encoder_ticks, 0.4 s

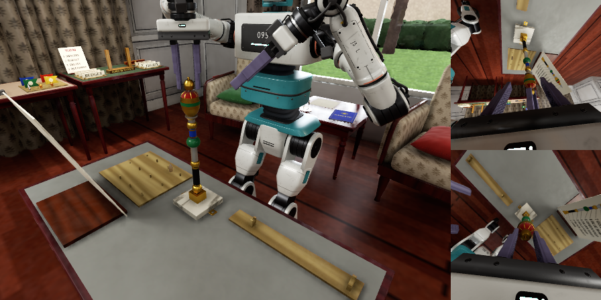R joints 105 2 -82 60 99 -105 -160, 508 7 427, 0 0 -100, 65 -76 0, 40. L joints 52 44 -14 116 95 -98 -13, 443 150 451, 25 -68 -69, 94 34 0, 80. Torso joints 363. Camera 966 573 604, -64 -60 -48, -68 73 -1
3247,2074,1119,2733,3179,849,225,40,2643,2545,1888,3367,3130,935,1903,80,363

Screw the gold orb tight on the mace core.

3247,2075,1119,2733,3179,849,224,0,2644,2545,1888,3367,3130,935,1903,80,363
